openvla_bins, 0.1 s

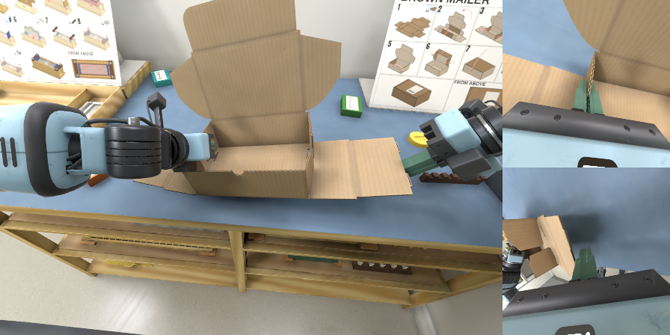R 264 11 398, -56 44 70, 80 50 33, 0. L -99 -49 503, 32 -12 94, 95 -2 -32, 3. Base. Camera 1266, 0 -66 -75

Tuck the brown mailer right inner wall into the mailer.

125 127 127 128 128 128 1 129 128 128 130 121 134 12 128 128 128
